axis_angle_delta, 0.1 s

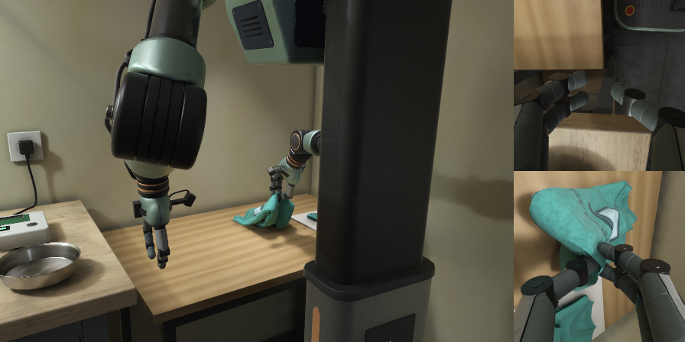R 516 -179 131, 57 5 -82, 82 7 57, 0, tips 0 -8 145, 12 5 148, -12 4 147. L 209 277 142, 14 -5 -99, -99 1 -14, 22, tips 0 20 145, 12 -19 147, -12 -19 146. Base. Camera -580 445 520, 87 -43 -24, -44 -90 1

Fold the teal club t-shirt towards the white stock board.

right position: -2.1 -0.1 -2.2; rotation: -0.04 -1.00 0.00 1.5; thumb: 0.0 2.7 -1.7; index: 0.0 -2.5 -1.4; middle: 0.0 -2.1 -1.2
left gripper: 2.3; thumb: 0.0 0.0 0.0; index: 0.0 -0.1 0.0; middle: 0.0 0.0 0.0
base: 0.0 0.0 0.0
